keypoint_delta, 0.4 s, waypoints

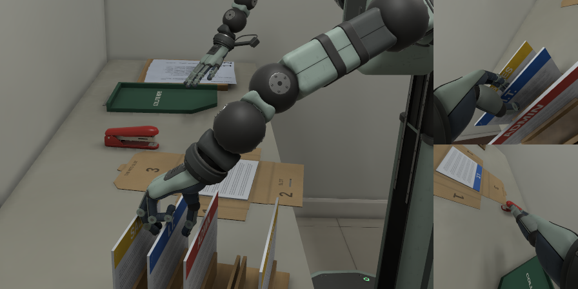R 4 458 1548, 4 100 -4, -74 0 -68, 25, tips 46 87 63, 22 120 81, 4 129 85, -15 122 81. L -57 436 726, -1 100 0, 98 1 -20, 32, tips 12 -17 104, 20 -61 105, 5 -62 105, -9 -34 55. Base. Camera 579, 1 38 92, 100 -3 0

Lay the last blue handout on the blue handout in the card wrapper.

R500500500500500500500500500t500500500i500500500m500500500r500501499 L500500500492500502509500498t500497500i500505500m501505500r500500500 B500500500
